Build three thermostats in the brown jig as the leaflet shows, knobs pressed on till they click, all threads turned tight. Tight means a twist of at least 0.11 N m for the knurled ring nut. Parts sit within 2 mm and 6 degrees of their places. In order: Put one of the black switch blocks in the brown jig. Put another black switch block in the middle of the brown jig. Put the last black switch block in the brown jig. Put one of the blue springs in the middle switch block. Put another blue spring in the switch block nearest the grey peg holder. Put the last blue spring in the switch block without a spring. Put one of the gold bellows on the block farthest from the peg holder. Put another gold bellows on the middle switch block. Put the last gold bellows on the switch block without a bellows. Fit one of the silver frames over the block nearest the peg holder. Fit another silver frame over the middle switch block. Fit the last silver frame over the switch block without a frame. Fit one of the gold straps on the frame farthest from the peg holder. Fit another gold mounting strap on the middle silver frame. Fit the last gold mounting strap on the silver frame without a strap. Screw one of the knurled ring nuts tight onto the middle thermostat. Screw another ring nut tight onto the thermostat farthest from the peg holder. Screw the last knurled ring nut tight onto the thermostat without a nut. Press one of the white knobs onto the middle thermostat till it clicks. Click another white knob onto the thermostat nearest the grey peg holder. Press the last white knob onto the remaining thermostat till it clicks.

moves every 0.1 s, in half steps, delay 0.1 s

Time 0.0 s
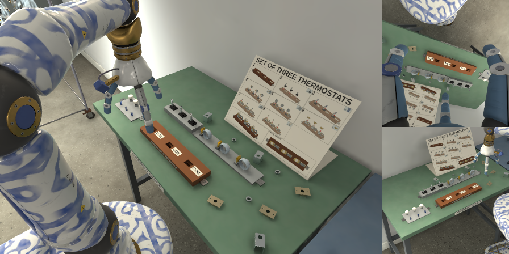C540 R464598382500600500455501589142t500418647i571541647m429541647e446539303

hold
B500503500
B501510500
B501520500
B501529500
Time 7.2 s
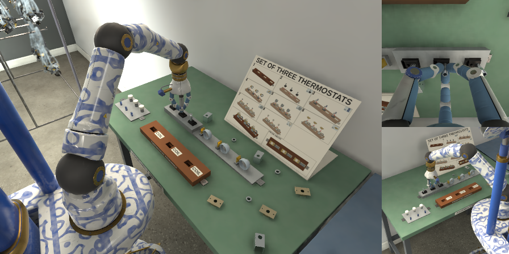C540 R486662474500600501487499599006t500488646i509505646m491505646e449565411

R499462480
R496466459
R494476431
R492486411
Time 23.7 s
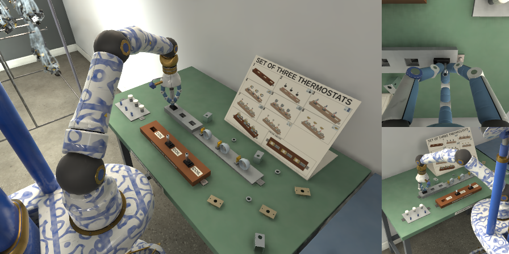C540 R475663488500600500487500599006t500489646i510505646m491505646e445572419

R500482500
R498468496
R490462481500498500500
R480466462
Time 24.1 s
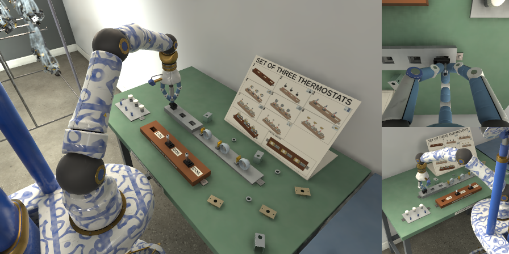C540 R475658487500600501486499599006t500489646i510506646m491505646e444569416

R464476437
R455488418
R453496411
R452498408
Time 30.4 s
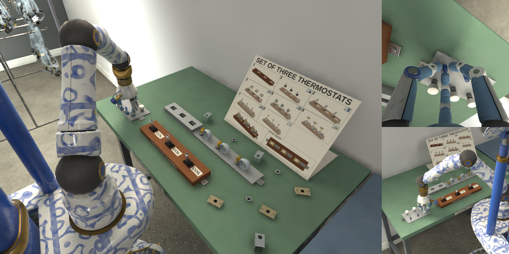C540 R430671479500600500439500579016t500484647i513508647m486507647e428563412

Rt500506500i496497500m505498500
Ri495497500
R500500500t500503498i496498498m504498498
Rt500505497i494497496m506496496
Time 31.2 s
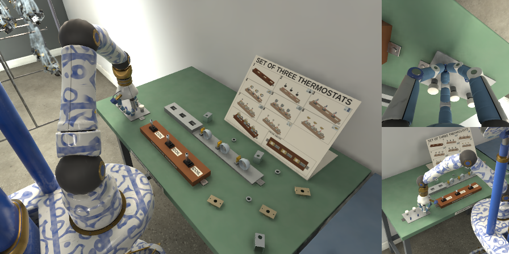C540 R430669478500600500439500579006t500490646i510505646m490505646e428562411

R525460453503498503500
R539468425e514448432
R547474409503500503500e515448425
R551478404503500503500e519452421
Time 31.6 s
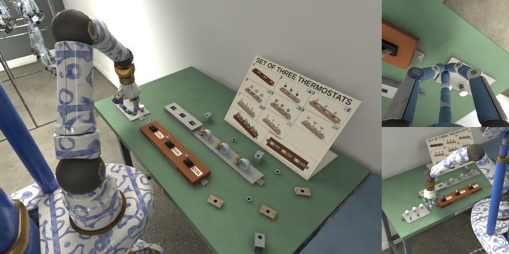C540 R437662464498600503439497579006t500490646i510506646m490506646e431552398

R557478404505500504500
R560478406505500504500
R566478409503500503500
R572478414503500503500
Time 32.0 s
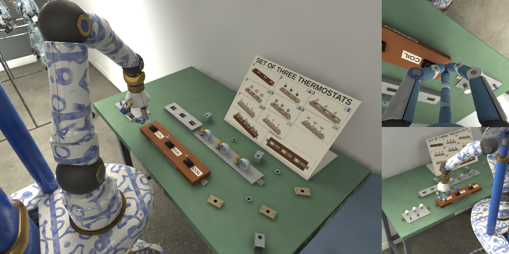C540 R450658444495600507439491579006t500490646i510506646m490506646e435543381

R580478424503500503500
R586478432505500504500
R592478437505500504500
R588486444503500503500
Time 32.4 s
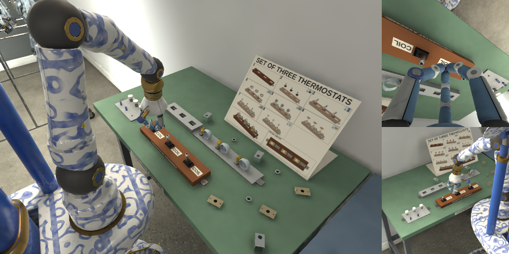C540 R468653429492599511439486578006t500490646i510506646m490506646e438541370

R561504463502500501500
R533520481
R514518493500500500500
hold
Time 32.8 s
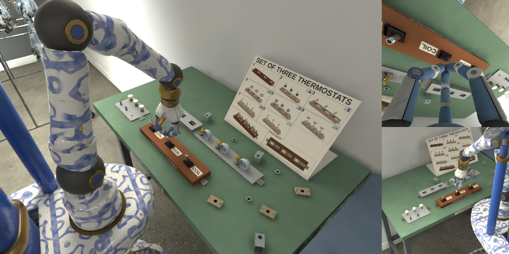C540 R477655424490599513439484578006t500490646i510506646m490506646e441541371

Rt500503499i495496498m506497497
hold
R500502500
R499514502
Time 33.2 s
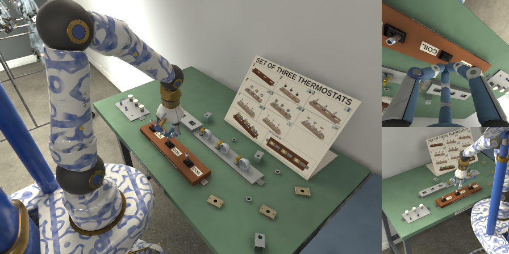C540 R477656424490599513439484578006t500489647i510505647m491506646e441541371

R496526502
R496532502
R499532502
R500520500
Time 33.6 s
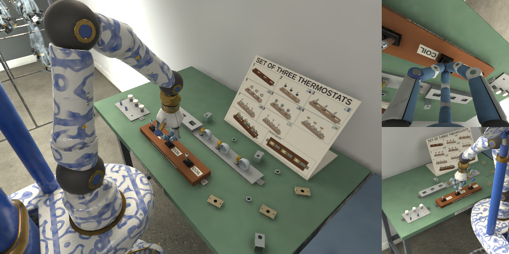C540 R476662424490599513439484578006t500489647i510505647m491506646e444543375

hold
hold
hold
Ri494498497m505497497
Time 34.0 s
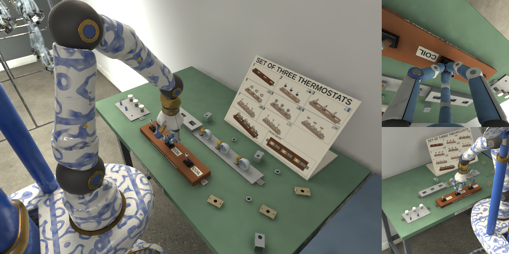C540 R476663424490599513439484578006t500489647i510505647m491506646e444543375

hold
hold
hold
R499500502
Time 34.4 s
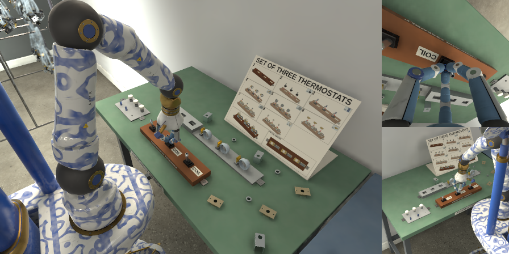C540 R476663424490599513439484578006t500489647i510505647m490505646e444543375

R499502502
R500504500
R500506500
R500508500
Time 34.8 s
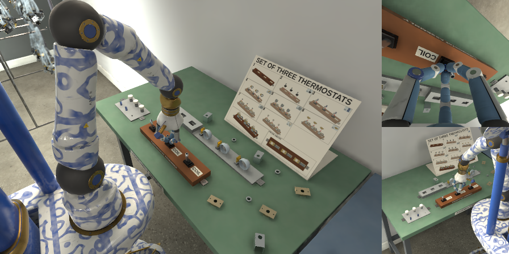C540 R476664424490599513439484578006t500489647i510505647m490505646e444543376

R500506500
hold
hold
Rt500502499i497499499m502498499
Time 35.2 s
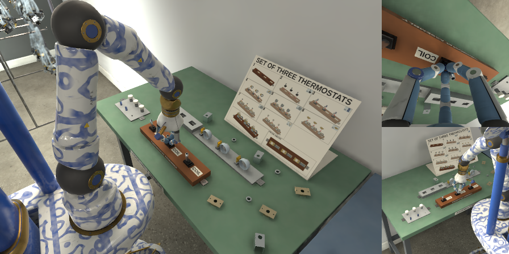C540 R476664424491599513439484578006t500489647i510505646m490505646e445543376

Rt500499500i499500500m501500500
Ri501500500m499501500
Rt500498500i502501500m499501500
Rt500498500m498501500
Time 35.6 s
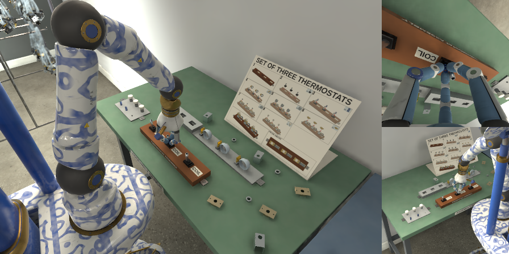C540 R476664425491599513439484578009t500488647i511506647m489506647e445543376

Rt500497500i503502500m498501500
Rt500496500m497502500
hold
Ri501501500
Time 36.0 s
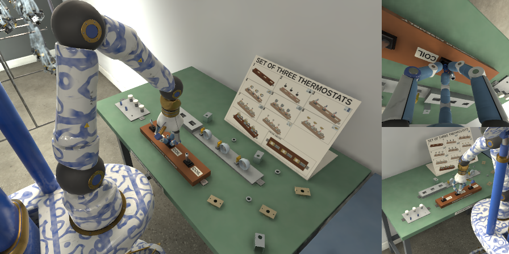C540 R476665424490599513439484578016t500484647i514508647m486508647e445543376

hold
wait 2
R500480500
R499458502t500498500i502501500m498501500
R491440511
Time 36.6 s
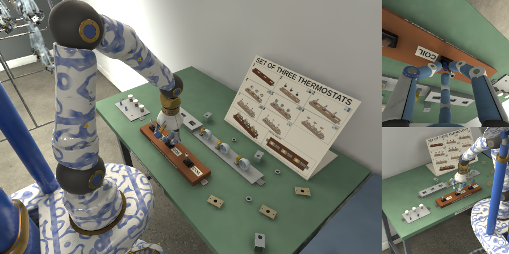C540 R476660425491599513439484578018t500483647i514508647m485508647e443542374

R478436526498500499500
R458456551496500499500
R441482571496500499500
R436502580496500499500
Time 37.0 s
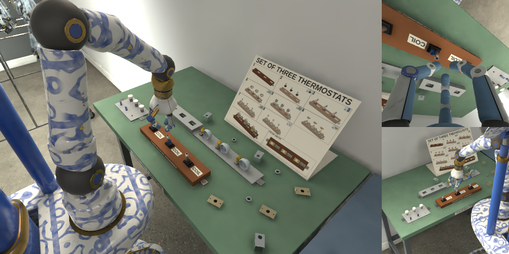C540 R468651434492599510439487578021t500481647i516509647m484509647e439541372

R433512580497500497500e487512555
R432518581497500497500
R432518579497500497500
R435518578497500497500
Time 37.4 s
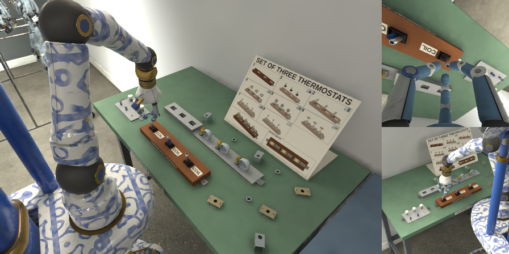C540 R453654451495600507439491579021t500481647i516509647m484509647e436545385

R433518580497500497500
R432520581497500497500
R435518578497500497500
R435518578497500497500
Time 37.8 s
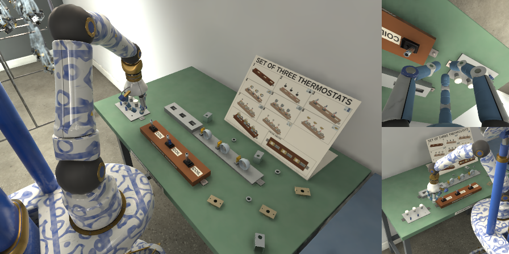C540 R439658469497600503439496579021t500481647i516509647m484509647e431552399

R435518578
R435518578498500499500
R441520571497500497500
R455522551
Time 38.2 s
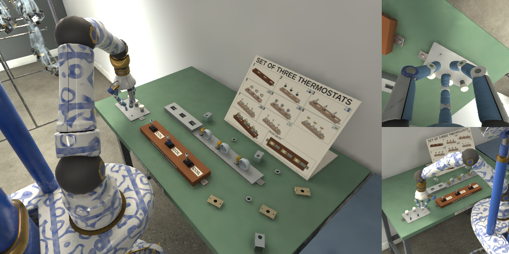C540 R425662485499600500439500579021t500481647i516509647m484509647e425563413

R472520532
R488510514
hold
R501500498500500500500
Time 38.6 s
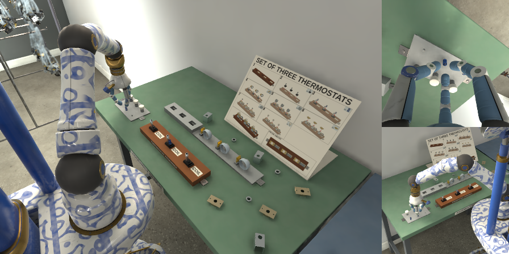C540 R421665489500600500439500579021t500481647i516509647m484509647e424567417

hold
hold
R502508501e492504503
R502518501t500503500i498499500m502499500e492508506
R500522500t500503499i496498498m504498498
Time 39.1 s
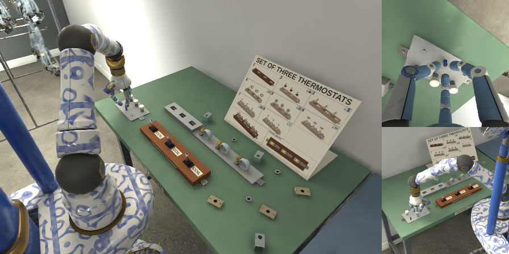C540 R421667490500600500439500579020t500482647i516509647m484509647e423568417

R500518500t500502500i498499500m502499500
R500516500
R500514500
R500508500
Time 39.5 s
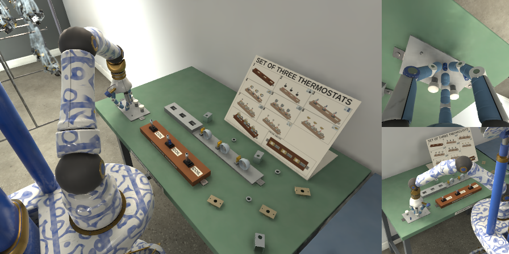C540 R421670490500600500439500579016t500484647i514508647m486508647e423570419

hold
hold
Rt500505500i495497500m504497500
hold
Rt500505500m505497500
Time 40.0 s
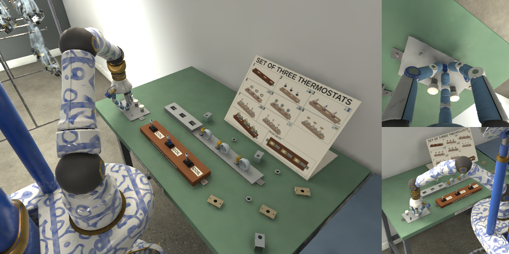C540 R421671490500600500439500579009t500488647i511506647m488506647e423570419

Rt500503499i496498498m504498498
Rt500504497i494497496m506497496
hold
Rm505498497
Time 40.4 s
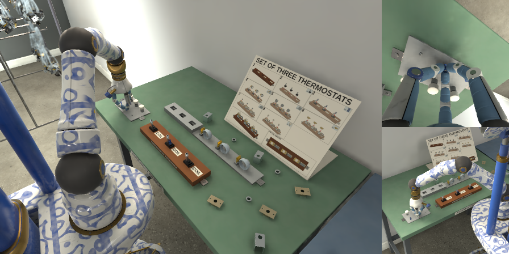C540 R421671490500600500439500579006t500489646i509505646m490505646e423570419

Rt500503499
Ri495497498
hold
hold
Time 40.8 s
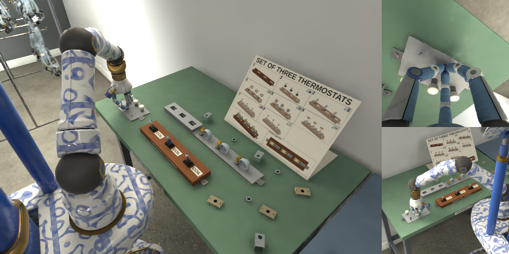C540 R421671490500600500439500579006t500489646i509505646m490505646e423570419

R504482495
R510464488
R530458465503500503500
R550460443505500504500
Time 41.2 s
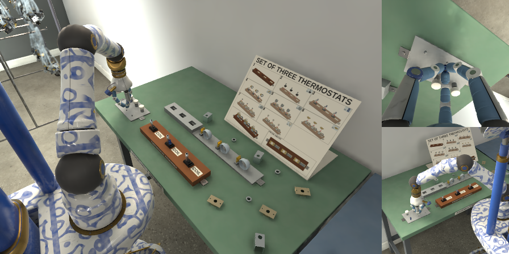C540 R424665486499600501439499579006t500489646i509505646m490506646e425565414

R564464429507500504500
R566470425506500505500m504497498
R567472423505500504500
R570472423505500504500
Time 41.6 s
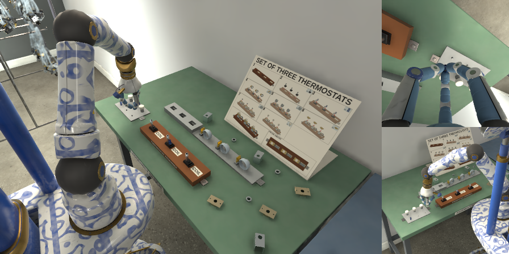C540 R438658471495600507439492579006t500489646i509505646m490505646e432552399

R567472423505500504500
R567474423505500504500
R567478426505500504500
R563486430505500504500
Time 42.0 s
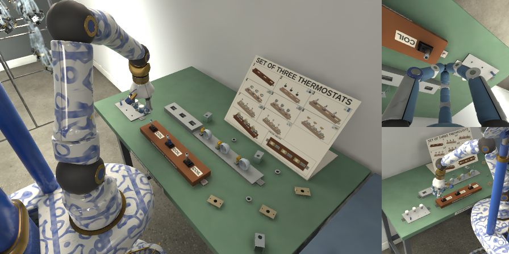C540 R453653454492599511439486578006t500489646i509505646m490505646e438545384

R543502450
R522518474
R507518492
R501508498500500500500
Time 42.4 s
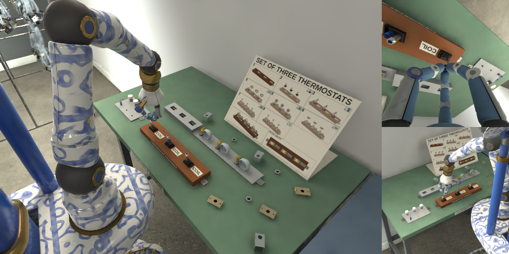C540 R459655447491599512440485578006t500489646i509505646m490505646e440544381

R500500500
hold
hold
hold
R499512502e495506512
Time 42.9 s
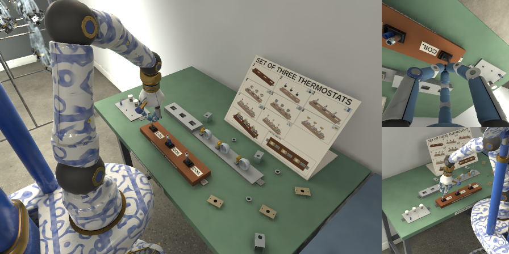C540 R459655447491599513440484578006t500489646i509505646m490505646e440544381

R496528502
R496534502
R500530500
R500518500
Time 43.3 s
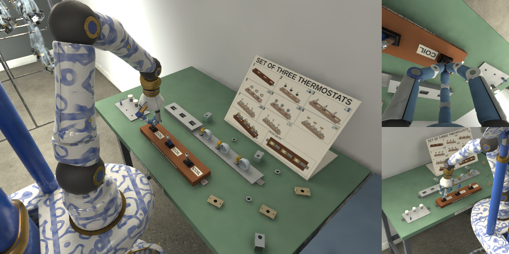C540 R458662448491599513440484578006t500489646i509505646m490505646e440546385

hold
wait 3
R500500500
R500502500
R500504500
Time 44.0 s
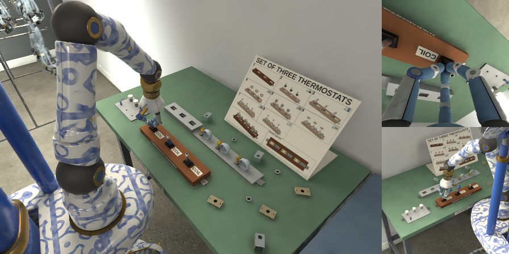C540 R458662448491599513440484578006t500489646i509505646m490505646e440546386

R500504500
R500506500
R500508500
hold
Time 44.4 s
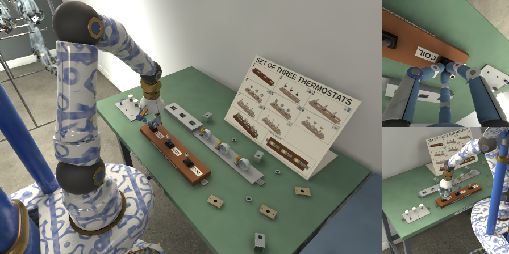C540 R458664448491599513440484578006t500489646i509505646m490505646e441546387

hold
hold
Rt500502499i497499499m502499499
Rt500499500i499500500m501500500
Ri501500500m499500500
